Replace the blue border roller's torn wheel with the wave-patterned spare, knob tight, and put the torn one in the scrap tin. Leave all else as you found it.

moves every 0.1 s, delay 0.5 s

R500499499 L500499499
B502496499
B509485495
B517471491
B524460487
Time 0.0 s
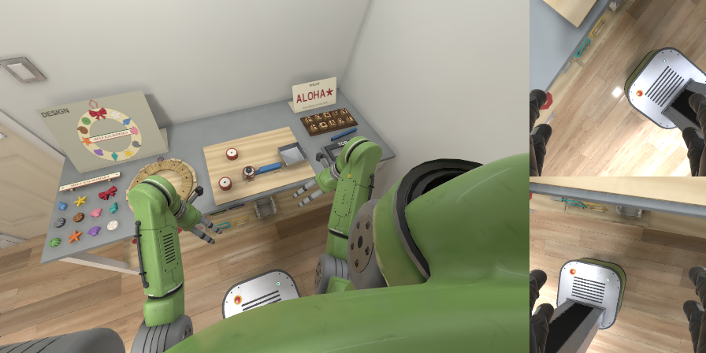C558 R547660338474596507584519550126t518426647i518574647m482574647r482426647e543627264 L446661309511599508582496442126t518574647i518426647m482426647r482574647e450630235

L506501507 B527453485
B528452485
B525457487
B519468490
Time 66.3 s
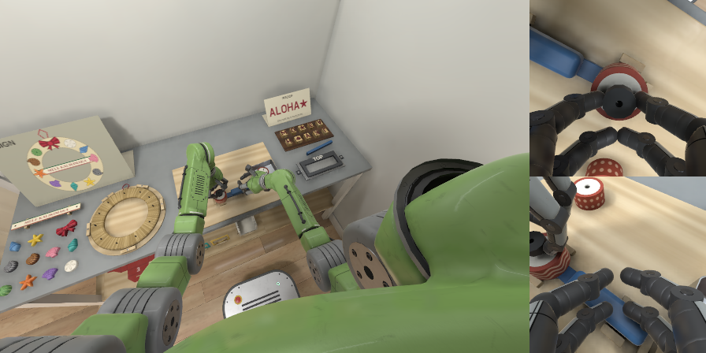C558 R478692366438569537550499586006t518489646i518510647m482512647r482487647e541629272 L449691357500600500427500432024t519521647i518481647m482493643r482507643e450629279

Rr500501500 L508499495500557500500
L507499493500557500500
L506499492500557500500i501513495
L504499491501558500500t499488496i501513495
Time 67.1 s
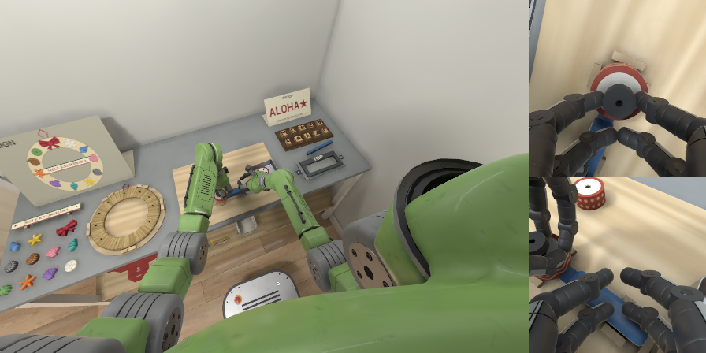C558 R478692366438569536550500586006t518489646i518510647m482511646r482488647e541629272 L456691356500600500441500581024t519521647i518481647m482493642r482507643e452627279

L495499492500557500500i502514495
L494499493500558500500t500489496i502514496m500501500r500499500
L493499495501558500500i502513496
L492499496501558500500i502513496
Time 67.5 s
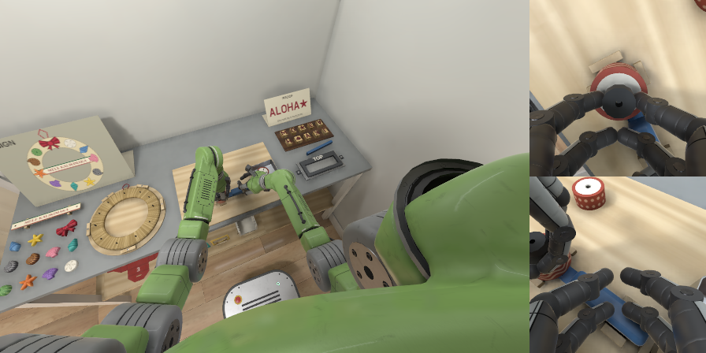C558 R478692366438569536550500586006t518489646i518510647m482511646r482489647e541629272 L457692352500600500521500598024t518521647i518481647m482493642r482507643e452628275

Rr500502500 L491499498500557500500i502513495r500500499
L491499500500557500500t500490497i502512496m500500499
L493499501501545500500i502512496r500501500
Rm500500501 L496499501501523500500t500489496i502512496r500499500
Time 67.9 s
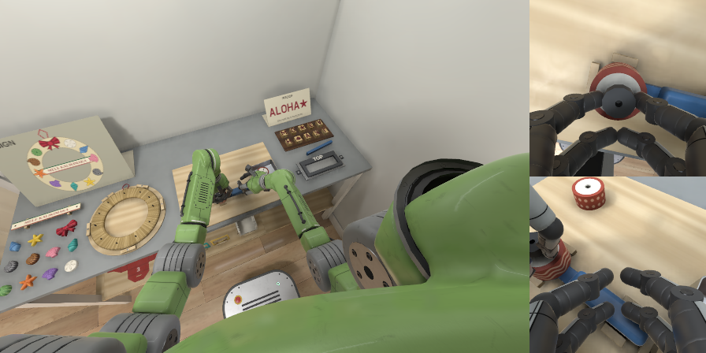C558 R478692366438569536550500586006t518489646i518510647m482511646r482489647e541629272 L454692349500600500587500549024t518520647i518480647m482493643r482507643e451627273

L499499500t500488495i502514495m500502499r500498499
Li502514495r500497499
Rm500501500 Li502514495
Lt500494498i501507498m500501500r500499500
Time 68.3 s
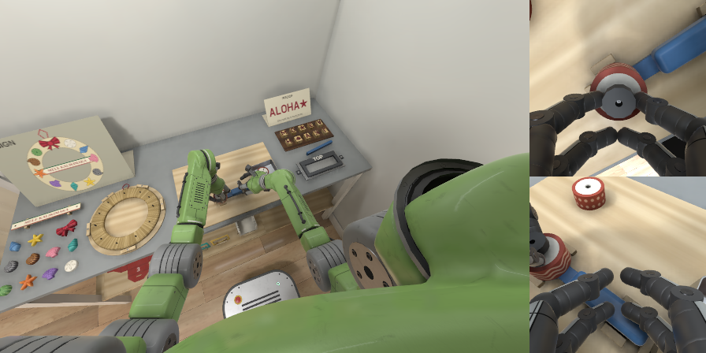C558 R478692366438569536550500586006t518489646i518510647m482510646r482489647e541629272 L451692349500600500595500469024t518521647i518481647m482493643r482508642e450625272

Rm500502500 L500499499500499500500t500500501i500501500m500499500r500501500
L501499499500496500500t500501500i500499500r500502500
L501499499500493500500t500501500i500498500m500498500r500502500
L503499498500480500500t500502499i500498499m500497500r500503500
L506499498500460500500t500503500i500497500m500496501r500503501
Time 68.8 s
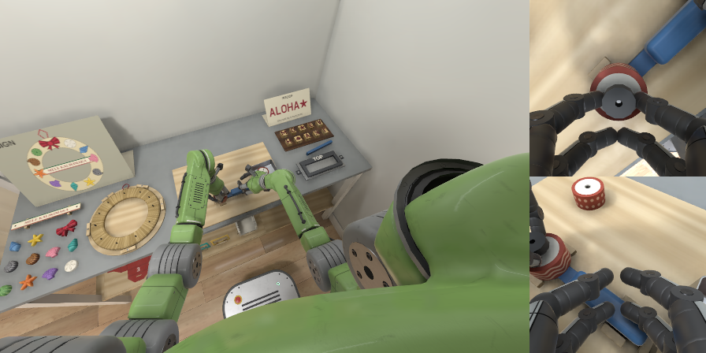C558 R478692366438569536550500586006t518489646i518510647m482510647r482489647e541629272 L450692349500600500591500459024t518520647i518481647m482493642r482507642e450625272

L509500499500445500500t500504499i500496500m500490502r500511502
L509500501500441500500t500502500m500488503r500512503
L509500503500440500500t500500499m500489503r500511503
L508500504500440500500t500499500m500492502r500507502
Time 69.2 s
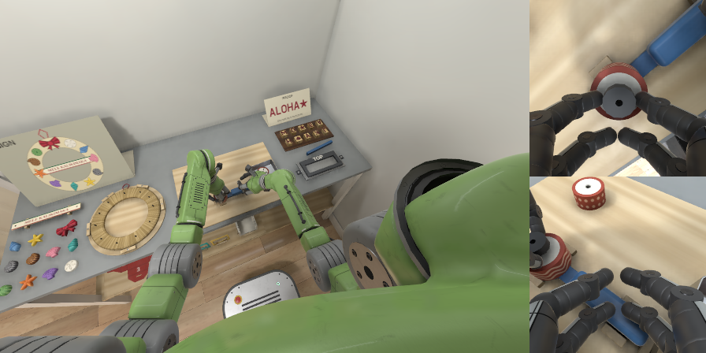C558 R478692366438569536550500586006t518489646i518510647m482511646r482490647e541629272 L450691349500600500594500467028t519523647i518479647m482492642r482509643e450625272

L507500506500440500500r500504501
L505499507500440499500r500503501
Rr500500499 L503499508500440499500m500499501
L501499509500439500500m500499501
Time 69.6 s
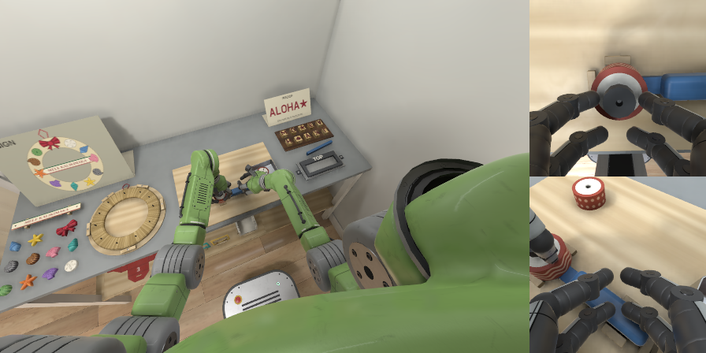C558 R478692366438569536550500586006t518489646i518510647m482511646r482490647e541629272 L454691349500600500590500543035t519526647i518475647m482481644r482519645e451627272

Rm500502501 L499500509500440500500
Rr500500501 L497500508500440500500
Rr500500501 L495499507500440500500
L494499506500440500500
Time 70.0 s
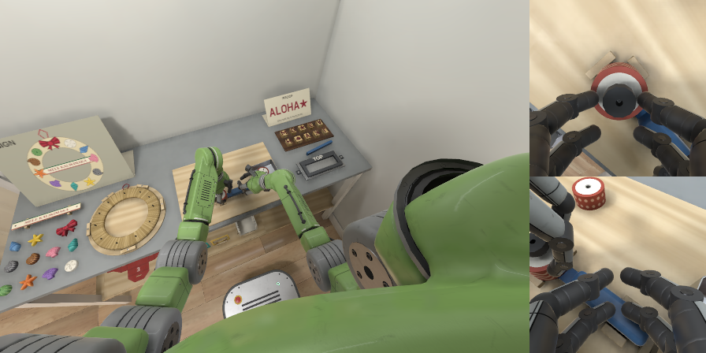C558 R478692366438569536550500586006t518489646i518510647m482511646r482490647e541629272 L457691352500600500524500597035t519525647i518475647m482476646r482524647e452628275

L492499504500440500500
Rm500503501r500499501 L491500502500440500500
L491500500500440500500
L491499499500440500500
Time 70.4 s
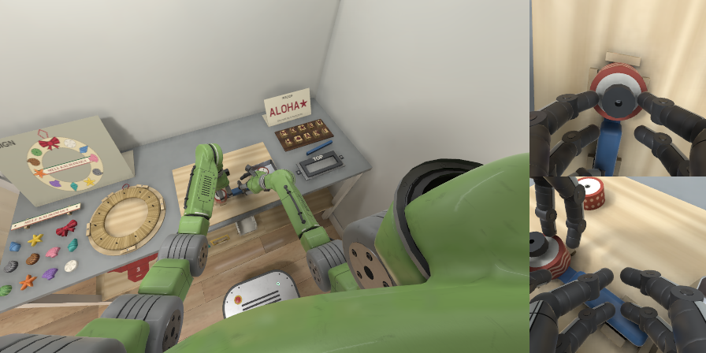C558 R478692366438569537550500586006t518489646i518510647m482510646r482490646e541629272 L456692356500600500440500580035t519525647i518475647m482475647r482525647e452628278

Rr500498501 L491499497500440500500
L492500495500440500500
L493500492500440500500
L495500491500440500500
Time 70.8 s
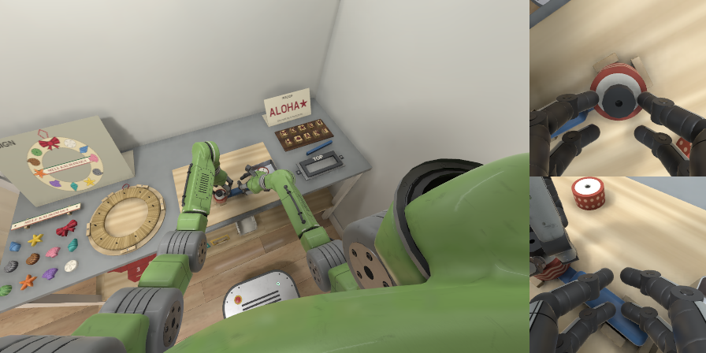C558 R478692366438569537550500586006t518489646i518510647m482510646r482490646e541629272 L452692358500600500400500505035t519525647i518475647m482475647r482525647e451628280

Rr500497501 L497500491500440500500
Rm500503502 L498500491500440500500
L500499492500453500500
L501500495500476500500
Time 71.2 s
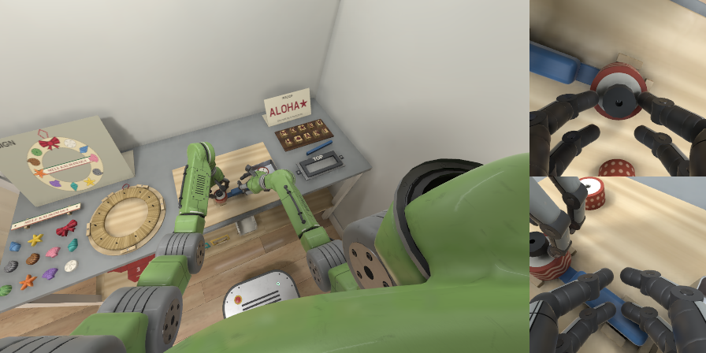C558 R478692366438569537550500586006t518489646i518510647m482511646r482490646e541629272 L449691356500600500433500426035t519525647i518475647m482475647r482525647e450629279

Rr500497501
Rm500504501r500497501
L500499500
Rm500505501r500497501
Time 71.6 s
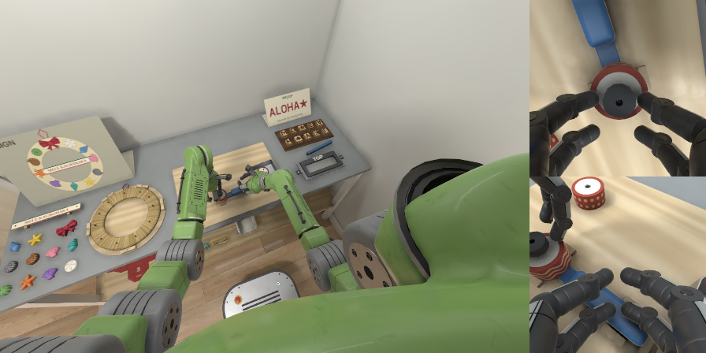C558 R478692366438569537550500586006t518489646i518510647m482510646r482490646e541629272 L448692353500600500513500401035t519525647i518475647m482475647r482525647e449632276

Lt500497500i500503500m500503500r500497500
L500498499500501500500t500495500i500505500m500505500r500494500
Rm500504502r500496502 L500497499500502500500t500495500i500505500m500505500
L500498500500504500500t500495500i500505500m500505500r500494500
L500499500500505500500t500498499i500502499m500502499r500498499
L500499501500508500500t500493497i500511496m500510496r500490496
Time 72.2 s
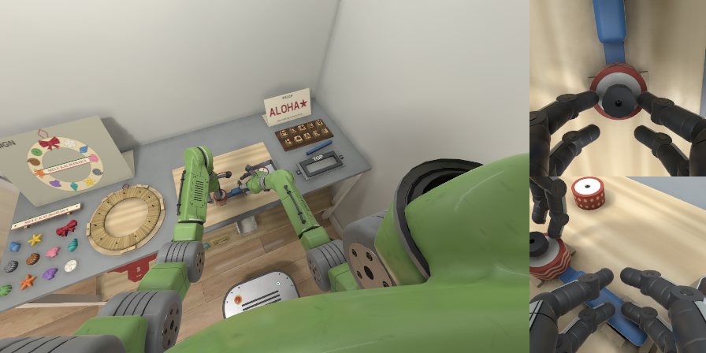C558 R478692366438569537550499586006t518489646i518510647m482510646r482490646e541629272 L448691352500600500525500403035t519525647i518475647m482475647r482525647e449632275

L500500502500515500500t500486494i500520492m500518492r500482492
L500499505500532500500t500483493i500525489m500522490r500478490
L501499507500549500500i500524490m500515493r500485493
L503499508500557500500t500482494i500525490m500511496
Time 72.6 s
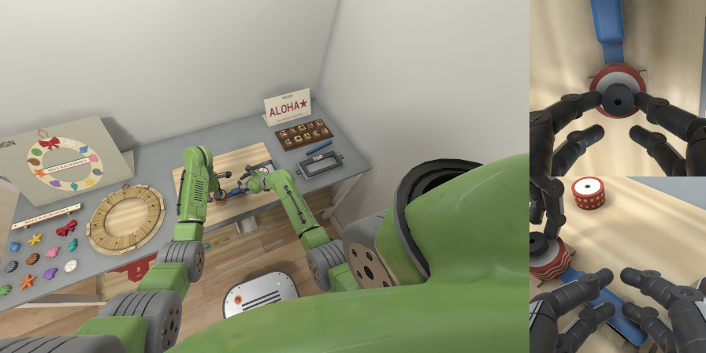C558 R478692366438569537550499586006t518489646i518510647m482511647r482490646e541629272 L448691352500600500521500402027t519521647i518478647m482480647r482519647e449632275

Rr500496502 L505499507500559500500t500482493
Rr500495502 L506499506500560499500r500490496
L507499505500560499500
L508499503500559500500t500483494i500523491m500508496r500491496
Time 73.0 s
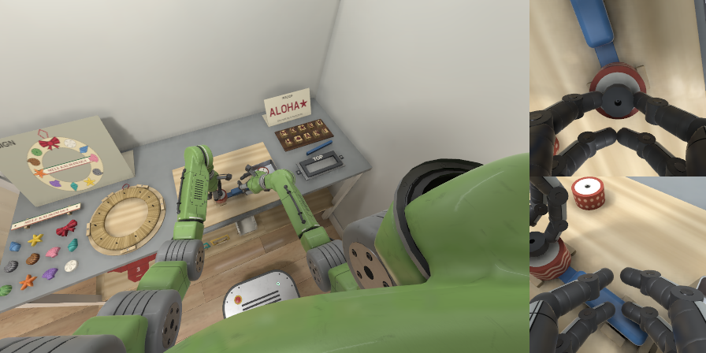C558 R478692366438569537550499586006t518489646i518510647m482511647r482489646e541629272 L448691353500600500495500400023t519520646i518480646m482494641r482505641e449631276

L509499501501559500500t500484494i500521492m500507497r500492496
L510499499500559500500t500485495i500520492m500506497r500493497
L509499497500559500500t500486495i500519493m500505498r500494498
L508499495500559500500t499487495i500518493m500504498r500495498
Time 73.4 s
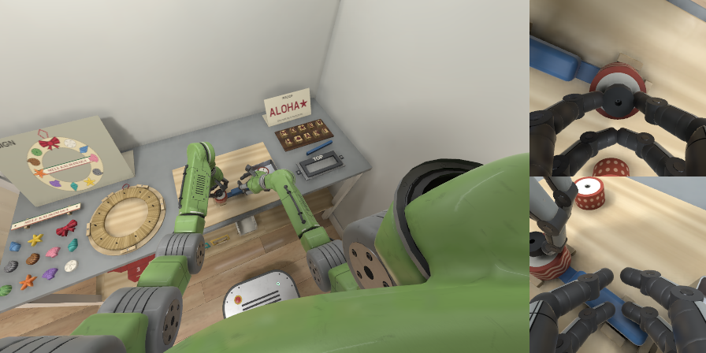C558 R478692366438569537550499586006t518489646i518510647m482511647r482489647e541629272 L449691357500600500422500438023t519520646i518480646m482494642r482506642e450629280

L507499493500560500500t499488495i500517494m500503498r500496498
L506499492500560500500t499488496i500516495m500502499r500497499
L504500491500559500500t500489496i500515495r500498499
L502499490500559500500r500497499
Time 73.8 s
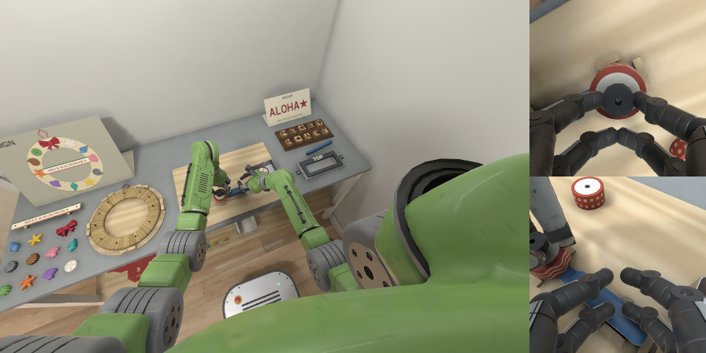C558 R478692366438569537550499586006t518489646i518510647m482511647r482489647e541629272 L453691358500600500402500520023t519520647i518480646m482494642r482506642e451627280

L500499490500559500500
L498500491500559500500r500497499
L496500491500559500500
L495499492500560500500
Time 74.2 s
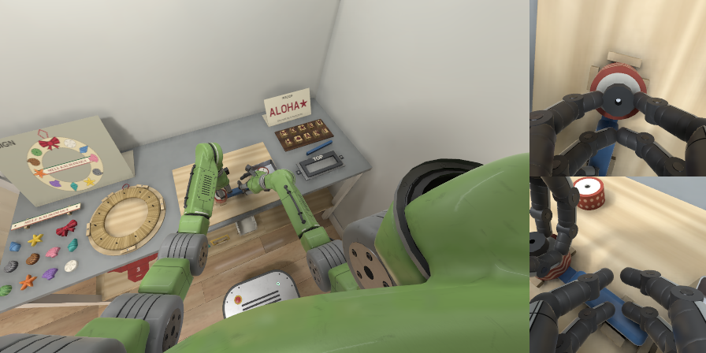C558 R478692366438569537550500586006t518489646i518510647m482511647r482489647e541629272 L456691355500600500453500588024t518520647i518480646m482493642r482506642e452627278

Rm500503501 L493499493500560500500
L492500495500560500500
Rr500495501 L491500497500559500500
L491499499500559500500
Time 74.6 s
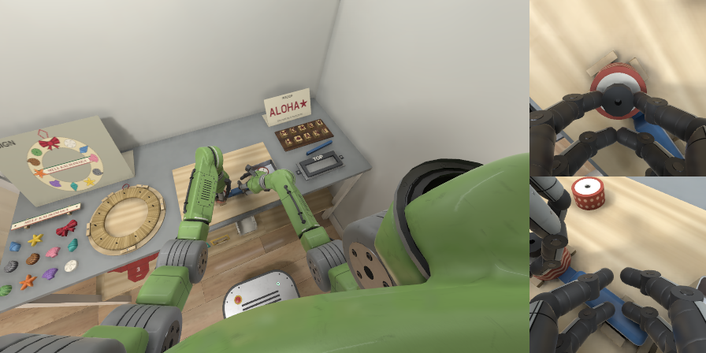C558 R478692366438569537550499586006t518489646i518510647m482511647r482489647e541629272 L456691352500600500536500593024t519520647i518480647m482493642r482506643e452628274

L492499500500555500500
L495499500500535500500
L498499500500514500500
Rr500496502
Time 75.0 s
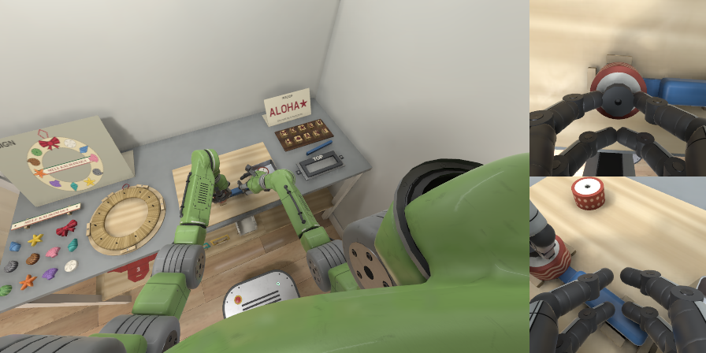C558 R478692366438569537550499586006t518489646i518510647m482511647r482489647e541629272 L454691349500600500595500531024t519520647i518480647m482493642r482506643e451627272

hold
Rr500497502 Lt500492497i500512496m500502499r500498499
L500499499500499500500t500497499i500504499m500501500r500499500
L500499499500497500500t500501500i500499500m500499500r500501500
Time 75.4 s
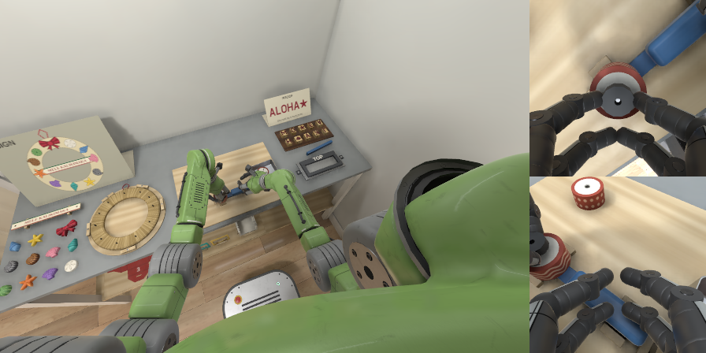C558 R478692366438569537550499586006t518489646i518510647m482511647r482488646e541629272 L450691349500600500592500461024t519520647i518480647m482493642r482506643e450625272

L501500499500494500500t500501500i500499500m500499500
L502500499500489500500t500502500i500498500m500498500r500502500
L505500498500471500500t500502500i500498500m500497500r500503500
Rr500497502 L507500498500452500500t500505500i500495500m500492501r500508501
L509499500500443500500t500504500m500488503r500513503
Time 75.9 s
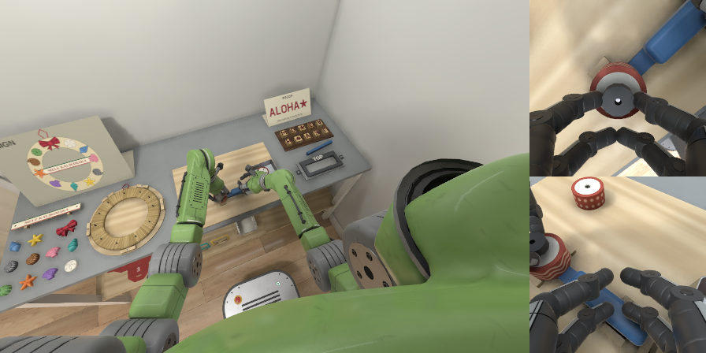C558 R478692366438569537550499586006t518489646i518510647m482511647r482488647e541629272 L450691349500600500591500459024t519520647i518480647m482493642r482506643e450625272

Rm500502501 L509499502500441500500t500501500i500498500m500488503r500513503
Rr500497501 L508500504500440500500i500501500m500491503r500510503
L507500506500440500500r500506501
L505500506500441500500m500497501
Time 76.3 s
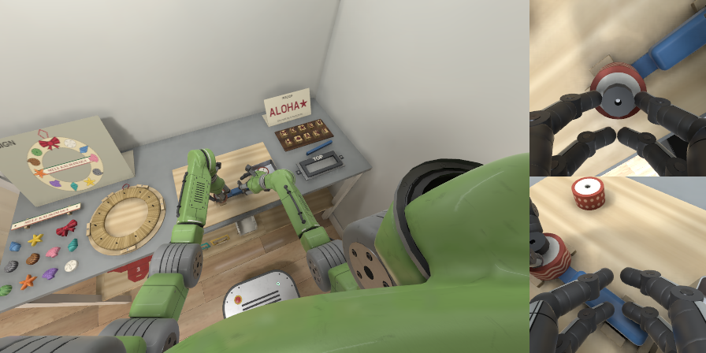C558 R478692366438569537550500586006t518489646i518510647m482511647r482489647e541629272 L451691349500600500598500480030t519523647i518477647m482491643r482508643e450626272

L503499507500441500500r500502500
Rm500501500 L502499508500440500500
L500500509500440500500m500499500
Rr500498501 L498500508500441500500
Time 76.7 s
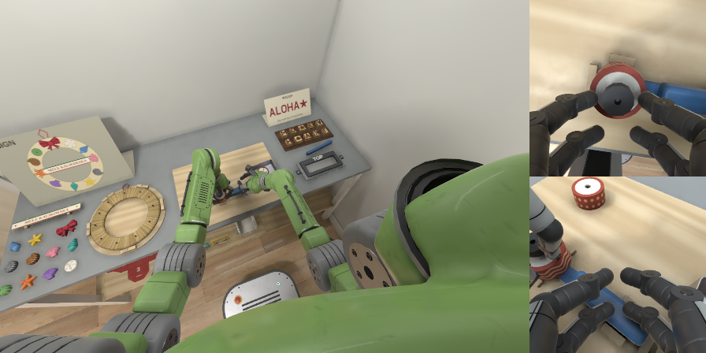C558 R478692366438569537550500586006t518489646i518510647m482512647r482489647e541629272 L455691350500600500579500561036t519525647i518474647m482478646r482521646e451627273

L496499507500441500500
L494499506500441500500
L492499505500440500500
L492500503500440500500
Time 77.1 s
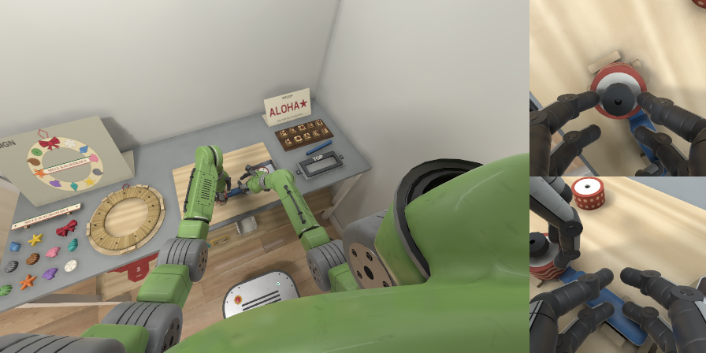C558 R478692366438569537550500586006t518489646i518510647m482512647r482488647e541629272 L457691353500600500504500600034t519525647i518475647m482476647r482524646e452628276

Rm500500501 L491500502500441500500
L491500500500441500500
L491499498500441500500
Rr500499501 L492499495500441500500
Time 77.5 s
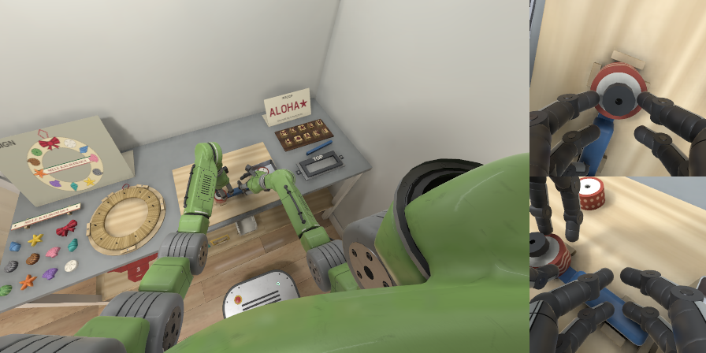C558 R478692366438569537550500586006t518489646i518510647m482512647r482489647e541629272 L455691357500600500426500568034t519525647i518475647m482475647r482525646e452628279

L492500494500441500500
Rm500500499 L493500492500440500500
L495500491500440500500
Rr500499500 L498499491500441500500
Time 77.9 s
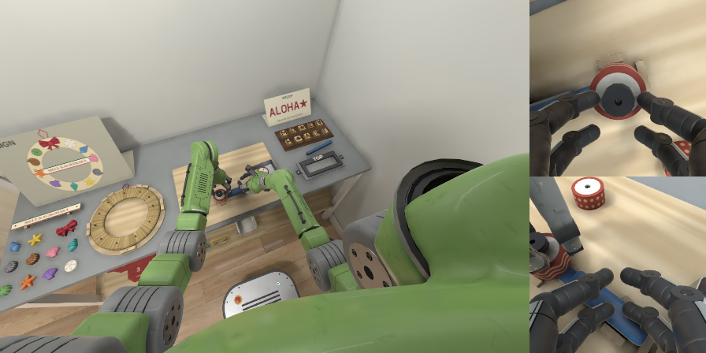C558 R478692366438569537550500586006t518489646i518510647m482511647r482488647e541629272 L452691358500600500401500487034t519525647i518475647m482475647r482525646e450628280

L499499491500445500500
L500500494500465500500
Rr500499501 L501500498500487500500
Rm500500501
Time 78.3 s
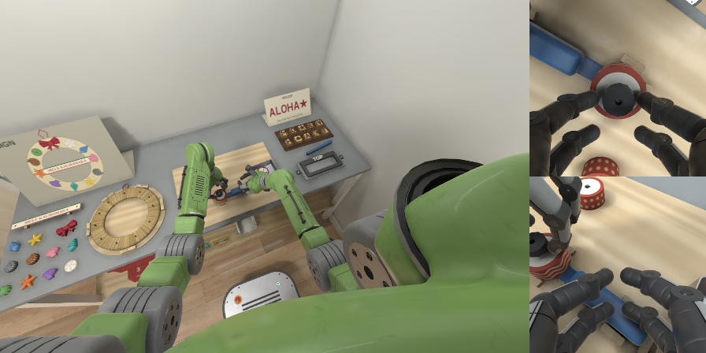C558 R478692366438569537550500586006t518489646i518510647m482511647r482488647e541629272 L448691356500600500446500416034t519525647i518475647m482475647r482525646e449630278

hold
Lt500497500i500503500m500503500r500498500
L500500499500501500500t500494500i500506500m500505500r500495500
L500500499500502500500m500505500
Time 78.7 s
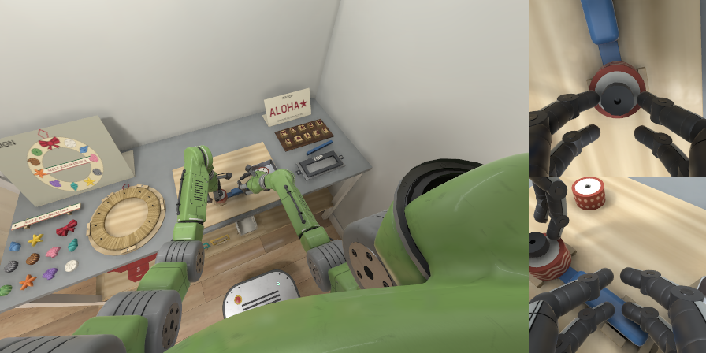C558 R478692366438569536550500586006t518489646i518510647m482511646r482489646e541629272 L448691352500600500517500401034t519525647i518475647m482475647r482525646e449632275

L500500500500503500500t500495500i500506500m500505500r500495500
L500500500500505500500t500498499i500502499m500501500r500499500
L500500501500509500500t500492497i500511496m500509497r500491497
Rm500501500 L500500502500515500500t500485494i500520492m500517493r500483493
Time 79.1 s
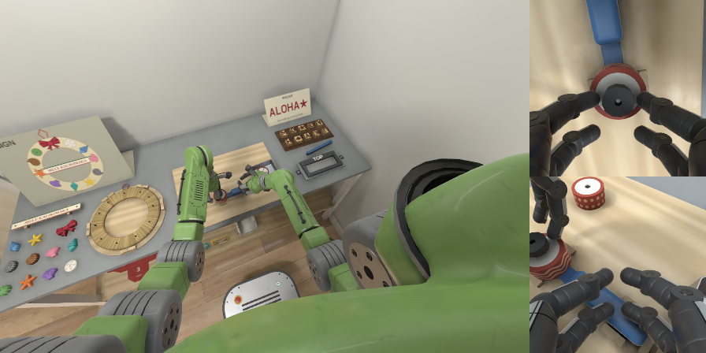C558 R478692366438569537550500586006t518489646i518510647m482511647r482489647e541629272 L448691352500600500518500402031t519524647i518476647m482476647r482524646e449632275

L500500505500532500500t500482492i500527488m500523489r500478490
L501500507500549500500i500526489m500516492r500484493
L503499507500557500500t500481493m500510496
L505499507500558500500t500482494i500525490m500509497r500492497
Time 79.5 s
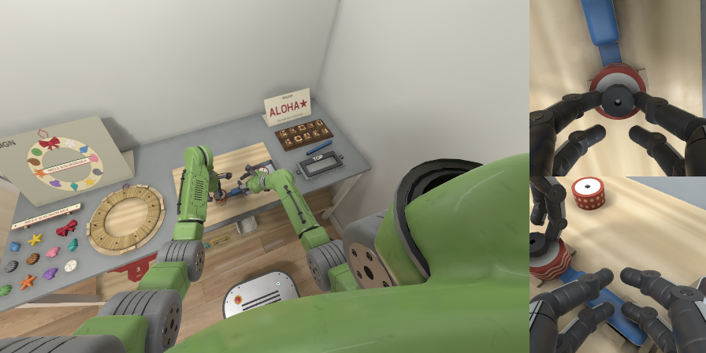C558 R478692366438569537550500586006t518489646i518510647m482511647r482489647e541629272 L448691353500600500512500401026t519521647i518479647m482481647r482519646e449632275

L507499506500559500500m500508497
L508499504500559500500t499483494i500524491m500507497r500493497
Rr500499501 L509500502500558500500t499485494i500520492m500505498r500495498
L509500501500558499500t499487495i500518494m500502499r500498499
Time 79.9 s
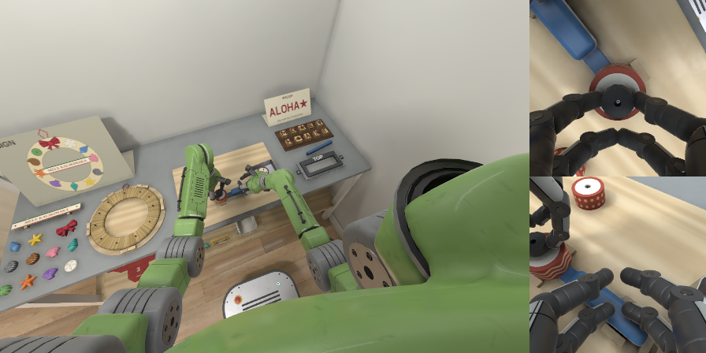C558 R478692366438569537550500586006t518489646i518510647m482511646r482489647e541629272 L448691355500600500459500409023t519519646i518480646m482494641r482506641e449631277

L510500499500559499500t500488496i500515495m500499500r500500501
L509500497500559500500t500489497i500514496r500501501
L509500495501559500500t500490497i500513496m500499501r500501501
L508500493500558500500r500501500
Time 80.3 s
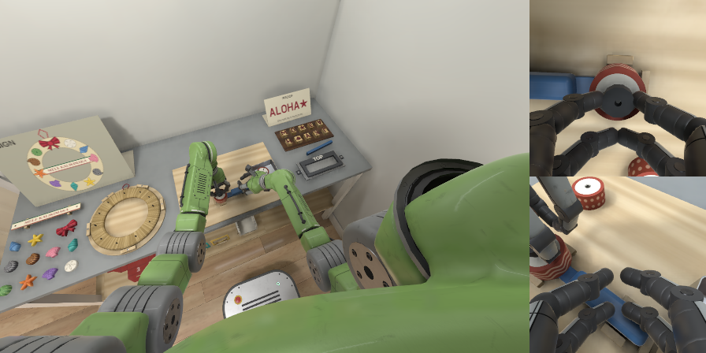C558 R478692366438569536550500586006t518489646i518510647m482511646r482489647e541629272 L451691357500600500404500471023t519519647i518480647m482495642r482506642e450628280

L506500492500558500500t500491496i500511496m500498501r500502500
L504500491500558500500t500492497i500510497m500497501r500503501
L503500490500559499500i500509497m500496501r500504501
Rm500500501 L501500490500559500500t500490497i500512496m500499500r500501500
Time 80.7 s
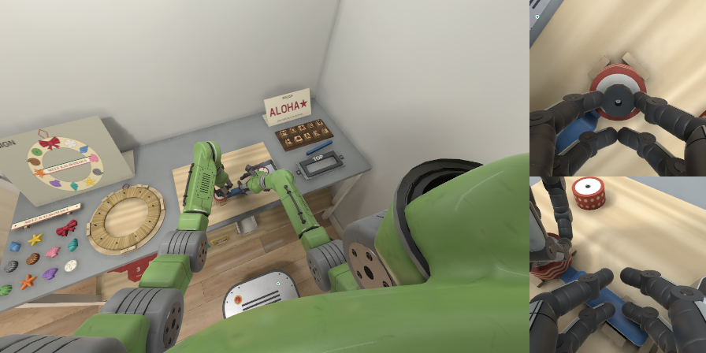C558 R478692366438569537550500586006t518489646i518510647m482511646r482489647e541629272 L455691357500600500416500554024t519520647i518480647m482493642r482508643e452627280

L499500490500558500500t499488496i500516495m500505498r500496498
L497500491500558500500t499486495i500518493m500508497r500493497
L495500492500559500500i500519493
L493500493500559500500t500488496i500518494m500503499r500497499
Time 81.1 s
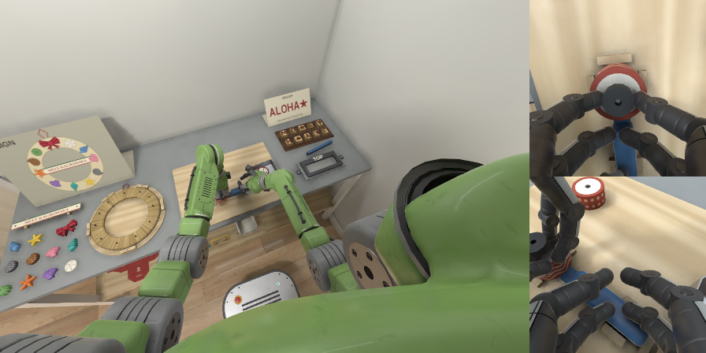C558 R478692366438569536550500586006t518489646i518510647m482511646r482489647e541629272 L457691354500600500486500599024t519520647i518480647m482491644r482510643e452628277

Rm500501500 L492500495500559500500t500489496i500516494m500500499r500499500
L491500496500559500500t500490496i500515495m500499500r500501500
L491500498500559500500t500491497i500514496m500498501r500502501
L492500500500554500500i500513496m500498501
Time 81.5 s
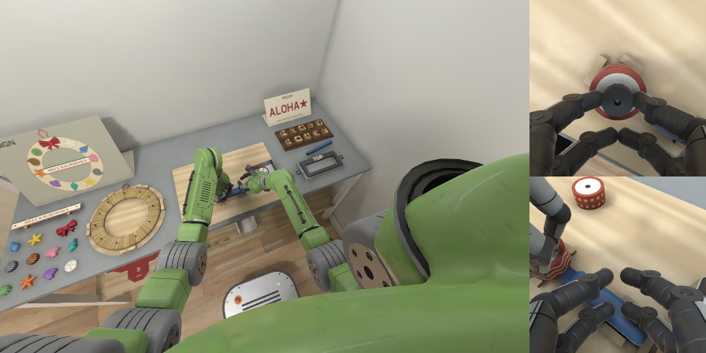C558 R478692366438569536550500586006t518489646i518510647m482511647r482489647e541629272 L456691350500600500566500575024t519519647i518479647m482494642r482507642e452628274

L495500501500534500500t500490496i500514495m500500501r500500501
L498500500500513500500r500499500
Lm500501500
Lt499490497
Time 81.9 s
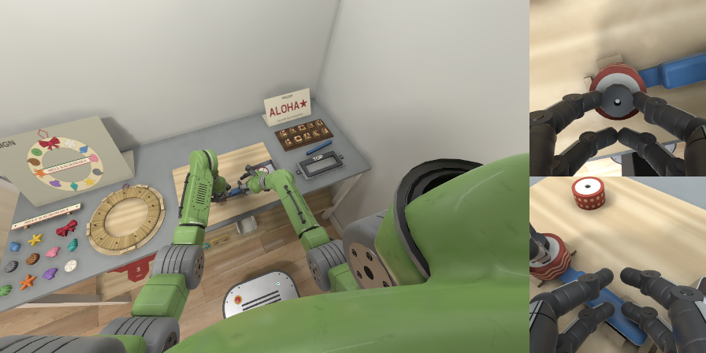C558 R478692366438569536550500586006t518489646i518510647m482511647r482489647e541629272 L452691349500600500600500499024t519519647i518480647m482493642r482508642e451627272

Lt500493498i500511497
Lt500498499i500504499
L500499499500498500500t501500500i500499500m500499500r500501500
Rm500501500 L501500499500495500500t500501500i500499500m500498500r500502500
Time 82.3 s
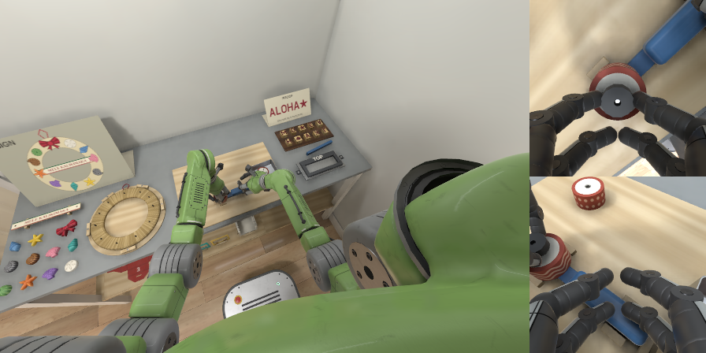C558 R478692366438569536550500586006t518489646i518510647m482511647r482489647e541629272 L451691349501600500591500459024t519519647i518479647m482492643r482509643e450626272

L502500499500489500500t500502500i500498500m500497500r500503500
L504499499500470500500t500502500i500498500m500497501r500503501
L507499499500451500500t500505499i500495499m500492501r500508501
L509500500500442500500i500497499m500488502r500511502
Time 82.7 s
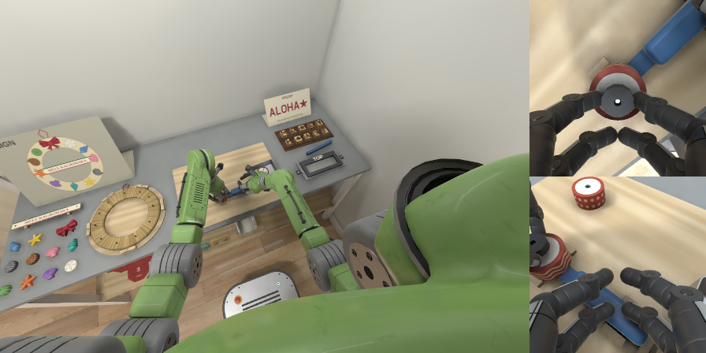C558 R478692366438569536550500586006t518489646i518510647m482511647r482489647e541629272 L450691349500600500591500459025t519520647i518479647m482493643r482508643e450626272

L509500501500441500500t499502500i500499500m500488503r500511503
L508500504500440500500m500491502r500508502
L507500506500440500500i500501500
L506499507500440500500r500503501
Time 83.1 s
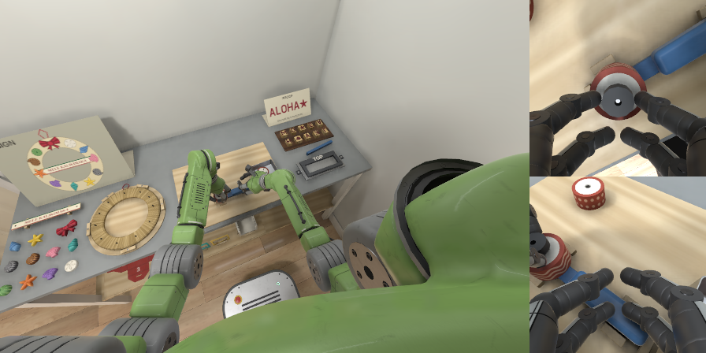C558 R478692366438569536550500586006t518489646i518510647m482511646r482489647e541629272 L452691349500600500599500490030t519523647i518476647m482490644r482511643e450626272

L504499507500441500500
L502500508500441500500m500499500
L499500508500440500500
L497499508500440499500
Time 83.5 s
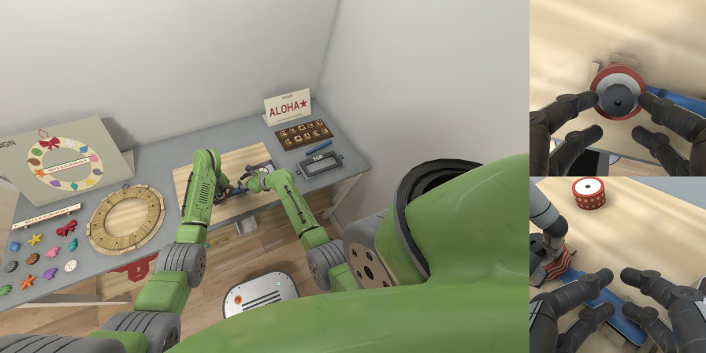C558 R478692366438569536550500586006t518489646i518510647m482511646r482489647e541629272 L455691350500600500572500570035t518526647i518474647m482477646r482523646e452628273

L496499508500440500500
L494500507500440500500
Rm500500501r500498500 L493500505500441500500
L492499503500441500500
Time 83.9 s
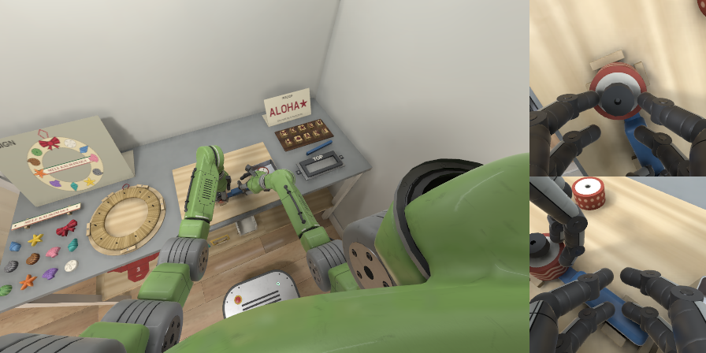C558 R478692366438569536550500586006t518489646i518510647m482511646r482489647e541629272 L457692354500600500493500600034t518525647i518475647m482476646r482525647e452628276

L491499501500440500500
L491499499500440500500
Rr500500501 L491500497500440500500
Rm500502501 L492500495500441500500
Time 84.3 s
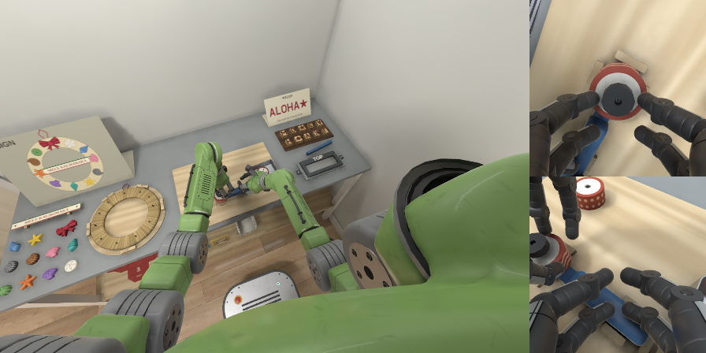C558 R478692366438569536550500586006t518489646i518510647m482511646r482489647e541629272 L455692357500600500418500558034t518525647i518475646m482475646r482525647e452628280

L492499494500441500500
L493500492500440500500
L496500492500440500500
L498500491500441500500
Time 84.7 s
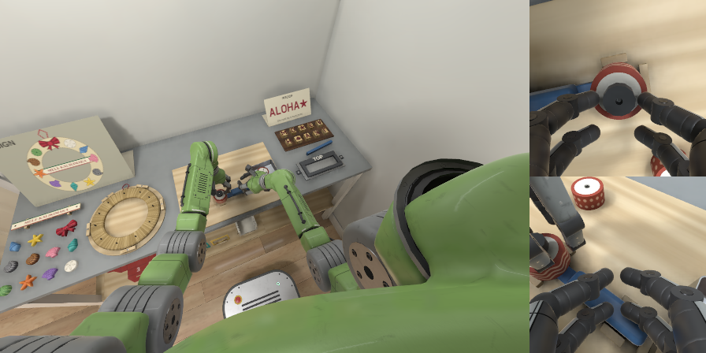C558 R478692366438569537550500586006t518489646i518510647m482510647r482488646e541629272 L451691357500600500403500475034t518525647i518475646m482475646r482525647e450628280

L499500491500445500500
Rm500502500r500500501 L500500494500465500500
Rr500500501 L500499498500486500500
Rr500500501
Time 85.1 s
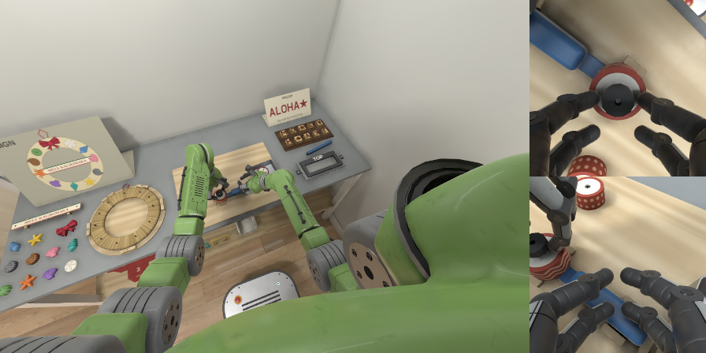C558 R478692366438569537550500586006t518489646i518510647m482511647r482489647e541629272 L448691355500600500458500409034t518525647i518475646m482475646r482525647e449630278

Rr500499500
Rr500499500 L501500499t500497500i500503500m500502500r500497500
L501500499500502500500t500495500i500505500m500505500r500494500
L501500499500503500500t500495500
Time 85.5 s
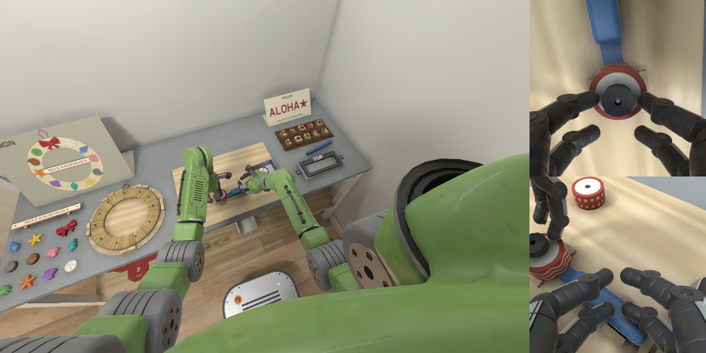C558 R478692366438569537550500586006t518489646i518510647m482511647r482489647e541629272 L448691352500600500520500402034t518525647i518475646m482475646r482525647e449633275

Rm500501501 L500500500500503500500t500495500i500505500m500505500r500494500
L500500500500505500500t500499500i500501500m500501500r500498500
Rm500500501 L500500501500509500500t500493497i500510496m500509497r500490496
L500500502500515500500t500486494i500520492m500517493r500482492
L500500504500532500500t500482492i500526489m500522490r500478489
